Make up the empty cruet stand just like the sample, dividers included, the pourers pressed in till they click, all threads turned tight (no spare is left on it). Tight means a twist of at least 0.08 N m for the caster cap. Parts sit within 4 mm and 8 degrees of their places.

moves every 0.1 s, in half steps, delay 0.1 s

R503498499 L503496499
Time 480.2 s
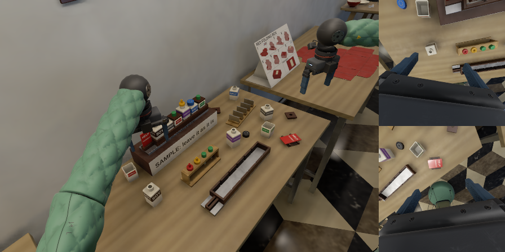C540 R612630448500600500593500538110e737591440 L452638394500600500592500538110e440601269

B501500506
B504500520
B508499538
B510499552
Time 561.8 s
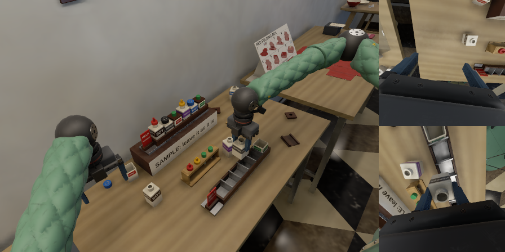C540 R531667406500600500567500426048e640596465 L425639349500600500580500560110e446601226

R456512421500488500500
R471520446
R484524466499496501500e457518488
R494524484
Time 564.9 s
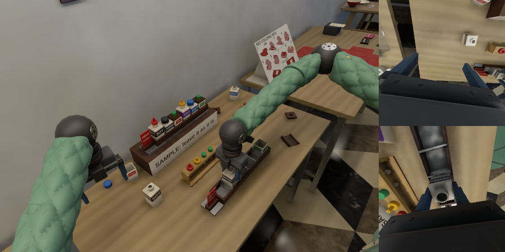C540 R522684390500600500573500431048e624605461 L425639349500600500580500560110e446601226

R504508499
R503508500
R501508499
R501508499
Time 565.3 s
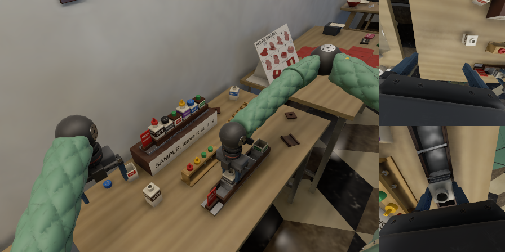C540 R522687390500600500573500431048e624607461 L425638349500600500580500560110e446601226

hold
R503500500501500501510
R503500500501500501508
hold
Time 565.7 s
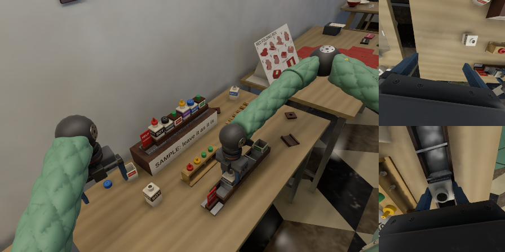C540 R522688390500600500573500431048e624607461 L425638349500600500580500560110e446601226

hold
R501496499
hold
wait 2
R503478500
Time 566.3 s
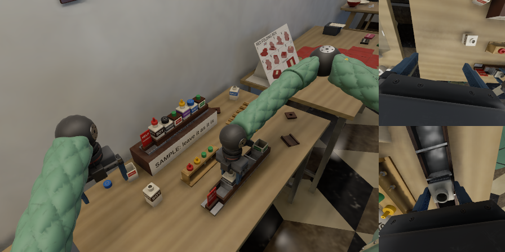C540 R522688390500600500572500431056e623607461 L425639349500600500580500560110e446601226

R503460500e497482497
R504448507e504472499
R507448517500498500513
R513452550
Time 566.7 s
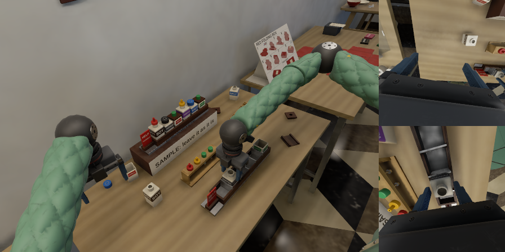C540 R523679392499600500573501431062e626601462 L425638349500600500580500560110e446601226

R518458586500496500500
R523466610500494500500
R526472622500494500500
R527478623500496500500
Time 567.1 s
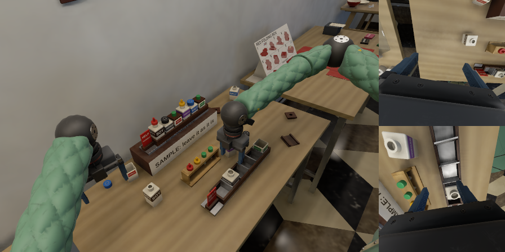C540 R526672413499600500575500434069e641600466 L425638350500600500580500560110e446601226

R524482623500494500500e556504512
R525484628500494500500
R525486628500494500500
R528488631501494499500
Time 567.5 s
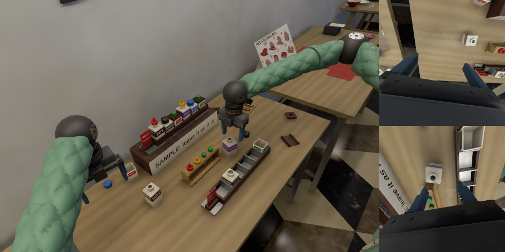C540 R530669436500600499578500437069e654600468 L425639349500600500580500560110e446601225

R526488629501494499500
R527490623501494501500e525510504
R527492626501496501500e521506503
R527494626501496501500
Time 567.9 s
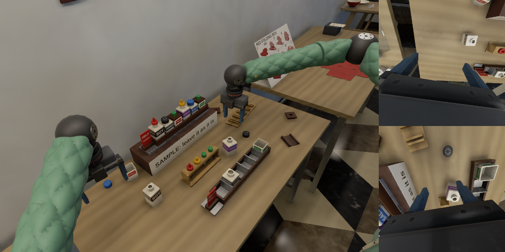C540 R535668464500600499580500440069e663601470 L425638349500600500580500560110e446601225

R525494625501494499500
R525496625501494499500
R524498626501494501500
R527500626501494501500
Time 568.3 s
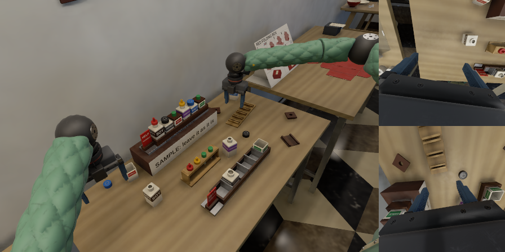C540 R541667494500600499583500444069e666604470 L425639349500600500580500560110e446601225

R527500626501494501500
R525502625501494499500e466514498
R525504625501494499500e455514497
R523506622503494500500e446516497
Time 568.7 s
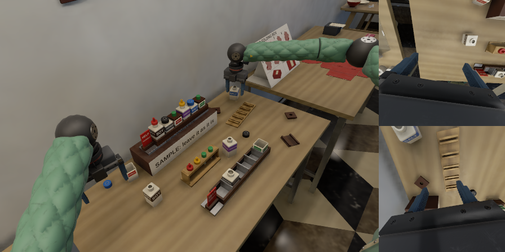C540 R545668518500600499585499447069e662606470 L425638349500600500580500560110e446601225

R524510618501496501500
R522512606501496501500
R519516590503496500500
R512520562503496500500
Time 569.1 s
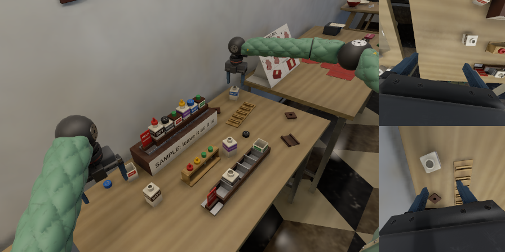C540 R550671542500600499587500450069e654609469 L425639349500600500580500560110e446601225

R508524539
R505524517
R502520506
R503514500
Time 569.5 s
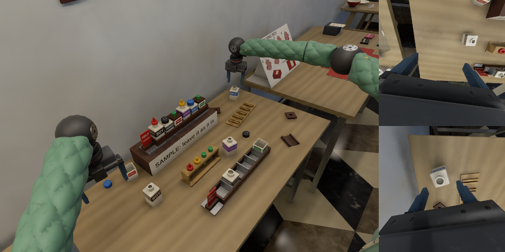C540 R551676549500600500587500452069e650612469 L425639349500600500580500560110e447601225

R503508497
R503504497
R501502499
hold
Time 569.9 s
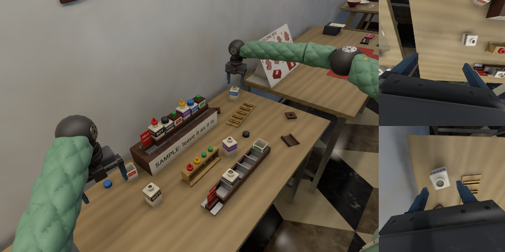C540 R551678549500600500587500451069e650613469 L425638349500600500580500560110e447601225

hold
hold
R503502503500490500500
R501510507500484500500
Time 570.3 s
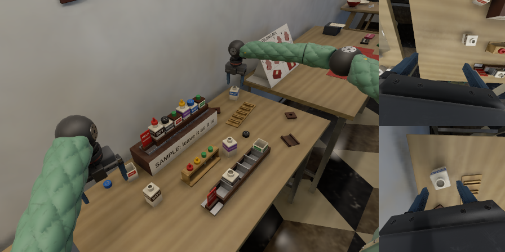C540 R550679550500600500590500455069e649613469 L425638349500600500580500560110e447601225

R501524507500486500500
R503536503500492500500
R501544499
R503544497
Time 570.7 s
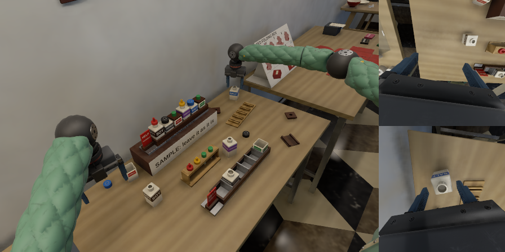C540 R550686551500600500592500460069e648617469 L425639349500600500580500560110e446601225

R503534497
R503518500500500500472
R501506499
hold
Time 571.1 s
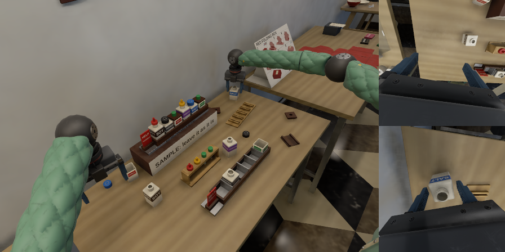C540 R550691551500600500592500460063e647620469 L425638349500600500580500560110e447601225

hold
R504498499
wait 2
R501498499500500500490
hold
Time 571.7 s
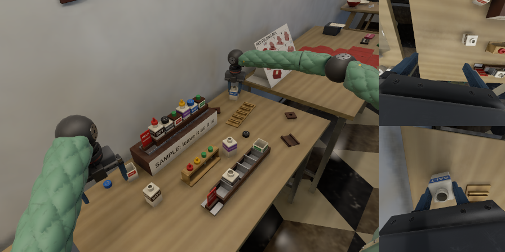C540 R550691551500600500592500460048e647620469 L425638349500600500580500560110e447601225

hold
R504498499
hold
hold
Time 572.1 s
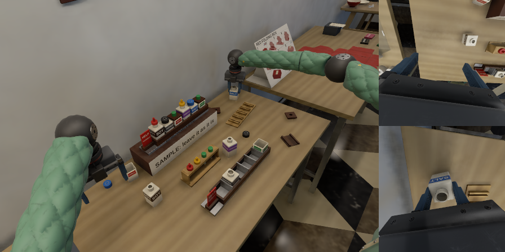C540 R550691551500600500592500460048e647620469 L425639349500600500580500560110e446601225

hold
R503480497
R503460492
R502438466501502501500
R502432434501506501500
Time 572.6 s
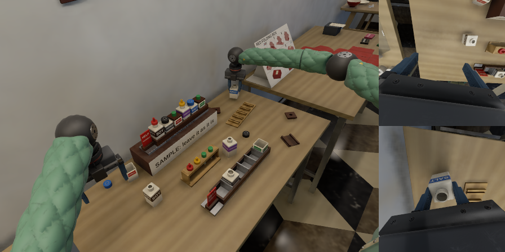C540 R550685548500600500591500459048e650617469 L425639350500600500580500560110e447601225

R504436402500508500500
R504448384497508500500e548470503
R502460375497510500500
R500464371499510501500
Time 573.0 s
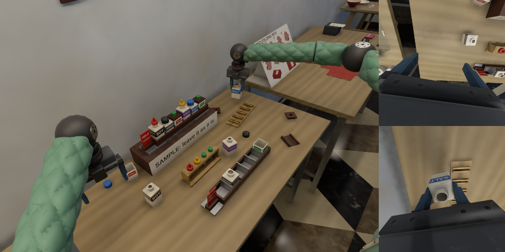C540 R550674526500600501589500454048e665608470 L425638349500600500580500560110e447601225

R501472368499510501500
R502474370497510500500
R502478367497510500500e517486498
R502482367497510500500
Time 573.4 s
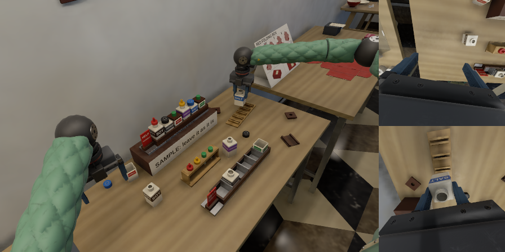C540 R551669499500600500585500448048e675605470 L425638349500600500580500560110e446601225

R501484365499510501500
R501486368499510501500
R502488367500510500500
R502490370499510499500e483488499
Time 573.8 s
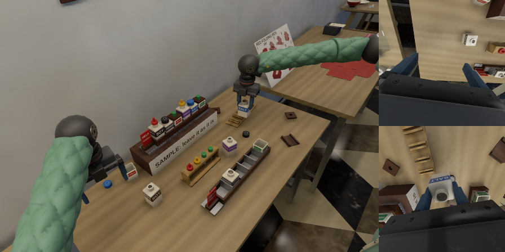C540 R551667471499600501581501442048e678602470 L425638349500600500580500560110e446601225

R502494367497510500500
R501496365497510500500
R501500365499510501500
R502502373499510501500e463496501
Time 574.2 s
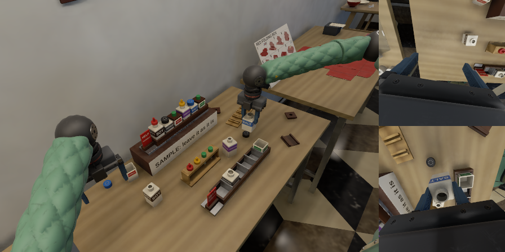C540 R551667443499600500577501436048e675600470 L425638349500600500580500560110e446601225

R502508385499510501500e456496499
R503514401499508499500
R501520429
R501524453499502501500
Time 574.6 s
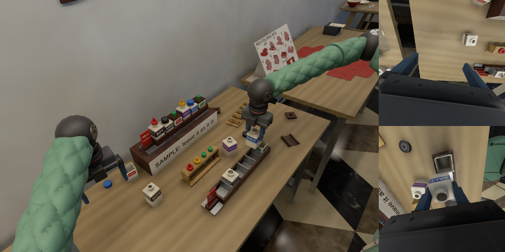C540 R551670423500600500573500432048e668599469 L425639349500600500580500560110e446601226

R503524479499502501500
R505520493
R503514500
R501508499
